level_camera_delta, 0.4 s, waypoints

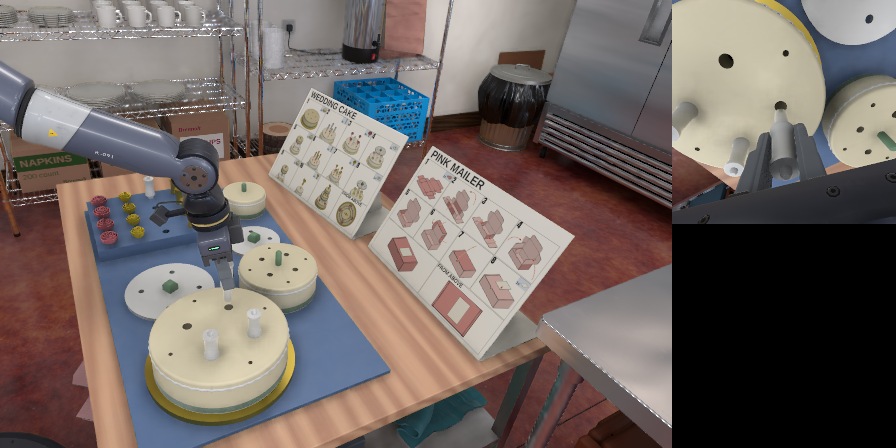R -145 569 696, 18 98 4, -22 0 98, 23. Base. Camera 1502, 5 53 84, 100 -9 0

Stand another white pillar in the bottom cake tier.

R500522501500500500477 B500500500
